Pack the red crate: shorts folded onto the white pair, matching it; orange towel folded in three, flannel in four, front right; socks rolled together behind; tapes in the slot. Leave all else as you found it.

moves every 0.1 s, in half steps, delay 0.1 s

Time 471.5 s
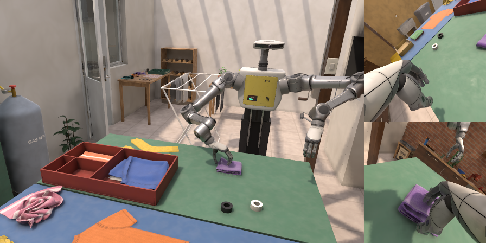C520 R563691599514599497595486473057t513514634i525588635m507588635r489588631e514642690 L670653561505600507553491584034t514474634i525424635m507424635r488423632e756567614

hold
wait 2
R500500502
R500502502
R500504502
R500504502
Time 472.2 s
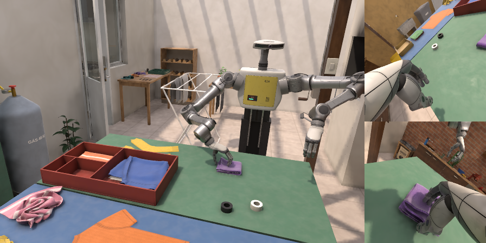C520 R564692599514599497595486473057t513514634i525588635m507588635r489588631e514642690 L670653561505600507553491584034t514474634i525424635m507424635r488423632e756567614

R500504502
R500504502
R498504502m499500500
R498504502498500500500
R500506502
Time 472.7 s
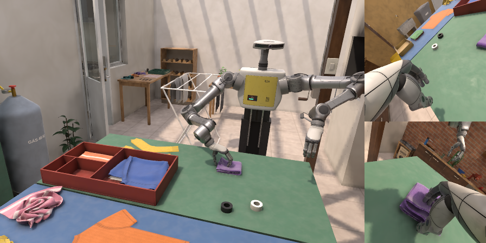C520 R563693599514599496595486473057t513514634i525588635m506588635r489588631e515643690 L670653561505600507553491584034t514474634i525424635m507424635r488423632e756567614

R500506502
R500506502
R500506502m500501501
R500498502
hold
hold
